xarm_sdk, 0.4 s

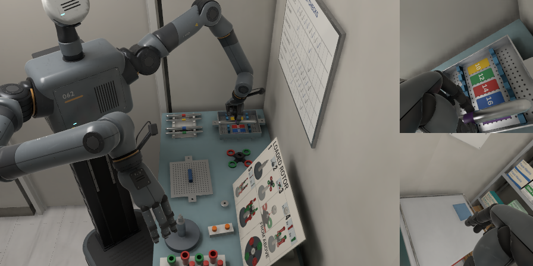R 627 -55 471, 0 0 -100, 100 0 0, 96, tips 17 -13 122, 29 106 124, 6 107 125, -18 107 121. L 151 609 86, 32 -22 -92, 91 -20 37, 4, tips 16 -32 123, 25 -60 125, 6 -44 64, -13 -42 57. Base. Camera 1101 -245 1175, -61 42 -67, 58 81 -2
right.set_servo_cartesian([627.5, -54.6, 470.7, -180.0, 0.0, 90.0])
right.set_gripper_position(850)
right.move_thumb(16.8, -12.7, 121.9)
right.move_index(29.1, 105.9, 123.5)
right.move_middle(5.6, 107.0, 124.6)
right.move_ring(-18.0, 106.8, 121.1)
left.set_servo_cartesian([150.9, 608.6, 86.3, 158.3, 7.9, 74.6])
left.set_gripper_position(32)
left.move_thumb(15.6, -32.3, 123.0)
left.move_index(24.7, -60.3, 124.6)
left.move_middle(5.6, -44.5, 63.7)
left.move_ring(-13.5, -42.0, 56.6)
base.move(0.0, 0.0, 0.0)

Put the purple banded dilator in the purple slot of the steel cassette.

right.set_servo_cartesian([627.2, -55.3, 470.7, -180.0, 0.0, 90.0])
left.set_servo_cartesian([162.4, 619.3, 64.5, 154.6, 8.9, 74.8])
left.set_gripper_position(0)
left.move_thumb(19.0, -43.2, 120.0)
left.move_index(23.8, -49.6, 120.5)
left.move_middle(5.6, -44.5, 63.6)
left.move_ring(-13.4, -42.5, 56.6)
